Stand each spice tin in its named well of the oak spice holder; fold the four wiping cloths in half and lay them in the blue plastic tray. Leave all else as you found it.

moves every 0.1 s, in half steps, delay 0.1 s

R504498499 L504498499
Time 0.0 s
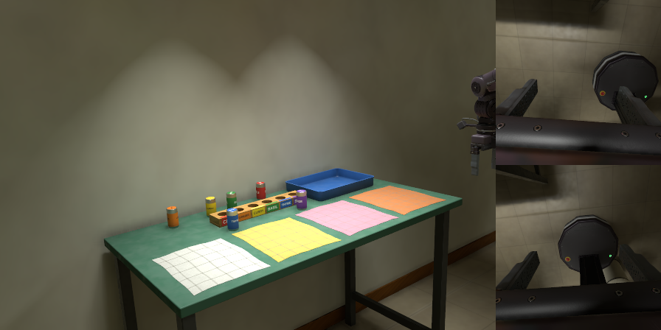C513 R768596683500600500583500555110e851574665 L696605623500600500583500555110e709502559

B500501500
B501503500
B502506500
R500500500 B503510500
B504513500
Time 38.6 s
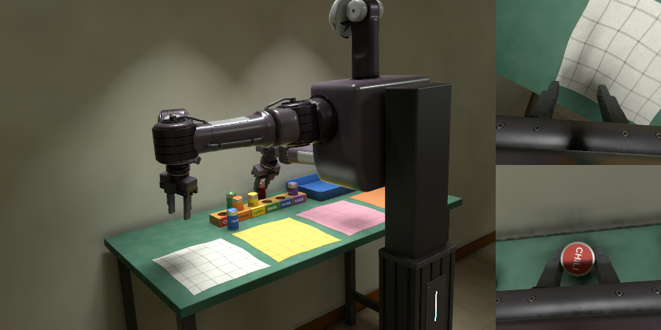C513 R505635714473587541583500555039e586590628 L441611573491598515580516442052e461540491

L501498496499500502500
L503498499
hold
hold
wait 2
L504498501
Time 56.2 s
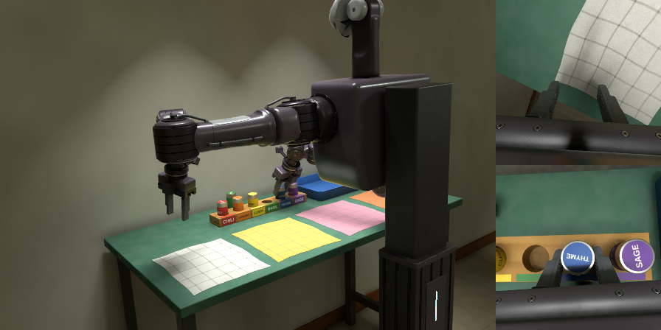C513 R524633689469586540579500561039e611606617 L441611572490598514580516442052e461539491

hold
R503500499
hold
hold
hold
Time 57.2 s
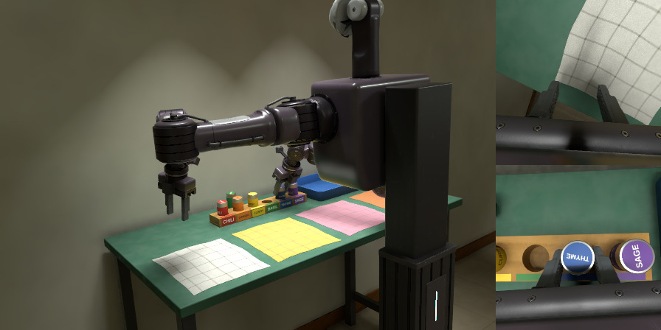C513 R524633689469586540579500562039e611606616 L441611572490599514580516442052e461539491

hold
hold
hold
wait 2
R501488498
R504478498
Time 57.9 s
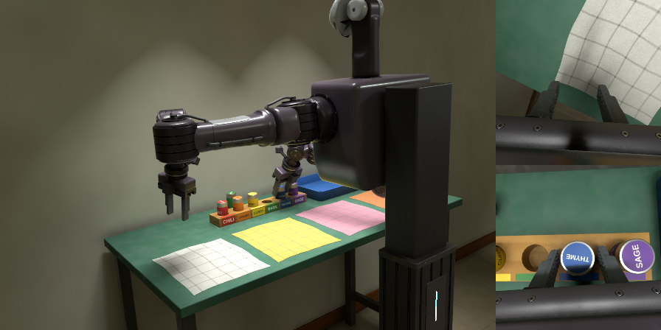C513 R524633689470587539579500562052e610606616 L441611572490599514580516442052e461539491

R504460498502500501500
R503448495
R497444493502502501500
R487450494502502501503
R459470489500500500500
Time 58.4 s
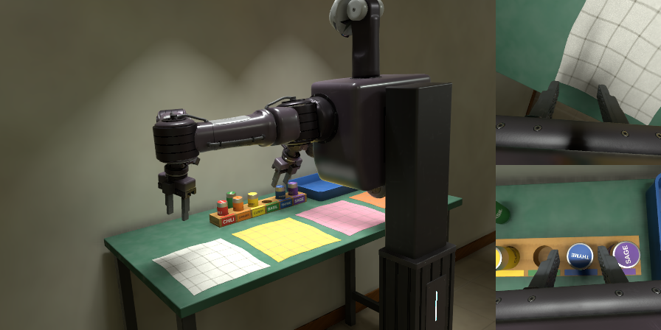C513 R524621688469586540579500561052e604605615 L441611572490599514580516442052e461539491

R431490484500498500506
R417500483500498500500
R416500482500498500503
R416500482
R416500482499498502503
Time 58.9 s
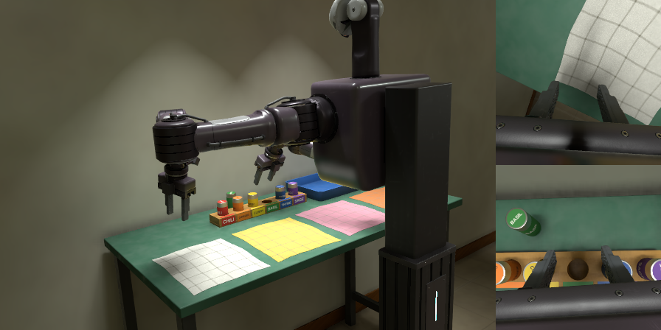C513 R501619683469587540578499562061e594597623 L441611572490599514580516442052e461539491

R417500480
R419502481502498501500
R431508487502498501500
R446516495
R467528502
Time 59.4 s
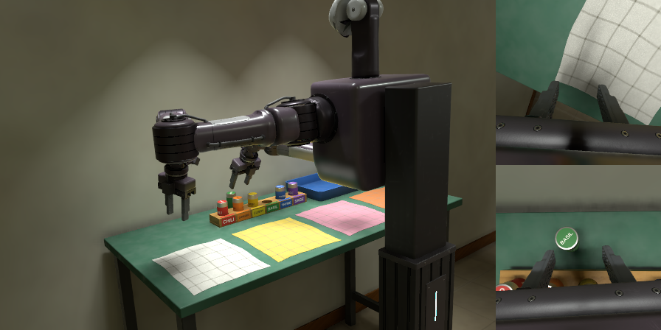C513 R480622679469586539578499563064e581587626 L441611572490599514580516442052e461539491

R484534509499498502503
R492538512
R492538512
R493532510
R496524507
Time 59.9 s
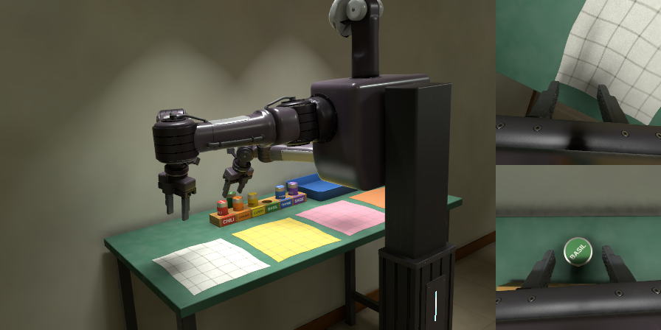C513 R476632683468587538577500564067e577583626 L441611572490598514580516442052e461539491

R499516504
R502508501
R503502499
hold
hold
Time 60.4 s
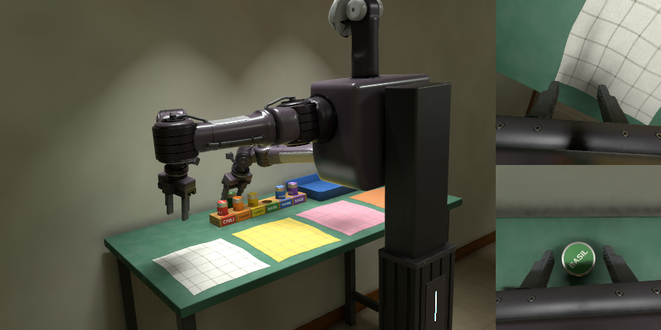C513 R475635683468586539577500564067e576582626 L441611572490599514580516442052e461539491

R503498499500500500495
hold
R506498499500500500495
R506498499
R506498499502502501495
hold
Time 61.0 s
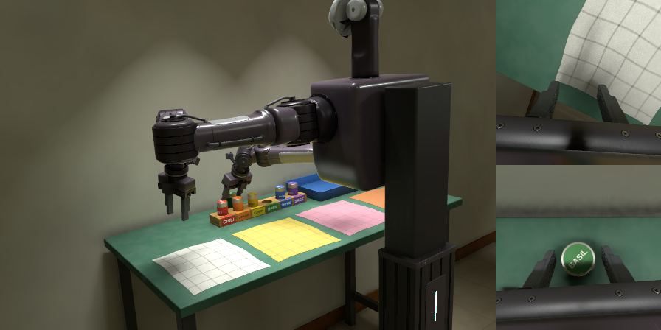C513 R475635683468586539577500563062e576582626 L441611572490599514580516442052e461539491

R504498498500500500495
hold
R503498499500500500495
hold
R504496498500500500495
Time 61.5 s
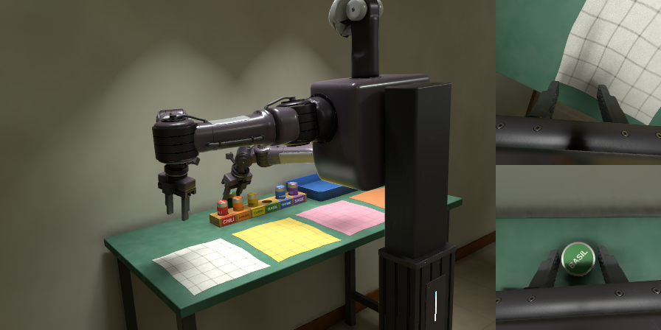C513 R475635684468586539577500563052e576582626 L441611572490599514580516442052e461539491

hold
R504498498500500500495
hold
R503498499500500500495
hold
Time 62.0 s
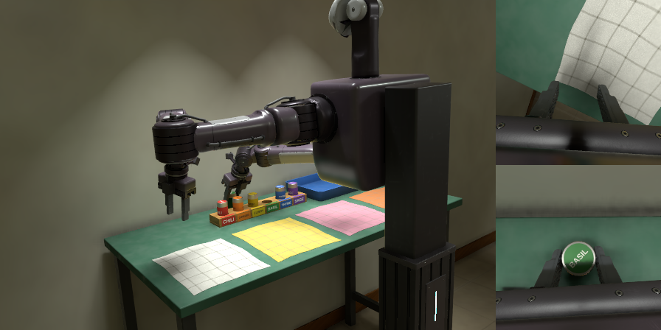C513 R475635683468586539577500563039e576582626 L441611572490599514580516442052e461539491

R503498499499500502495
hold
R506498499500500500495
R506498499500500500504
hold
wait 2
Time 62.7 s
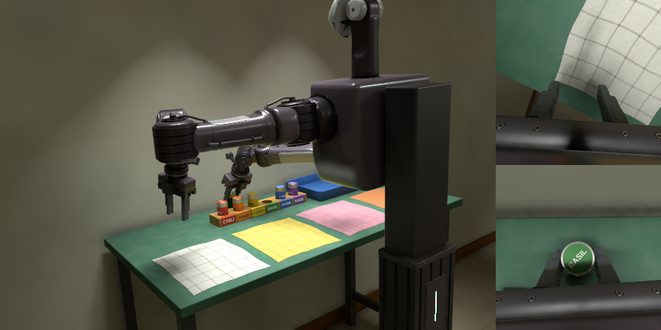C513 R475635683468586539577500563039e576582626 L441611572490599514580516442052e461539491

R506488499
R507476500
R508456498
R513444499
R522442503
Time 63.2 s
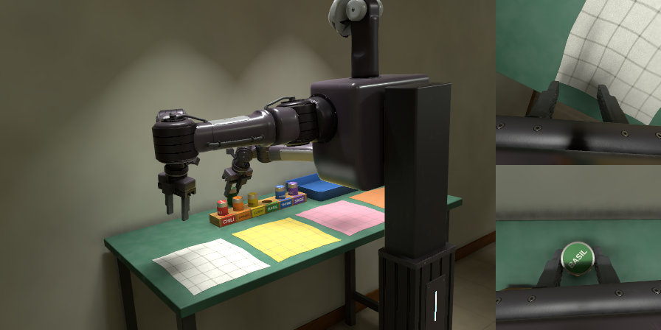C513 R476627684468586539577500563039e577583627 L441611572490599514580516442052e461539491

R534450506
R556470514
R575490517e547532505
R583498520
R581498516
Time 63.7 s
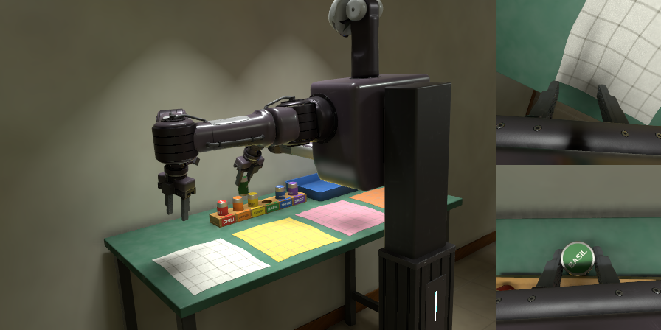C513 R492620688468586539577500563039e588591627 L441611572490599514580516442052e461539491

R572498501
R560498483
R549500468
R541502460
R532508466
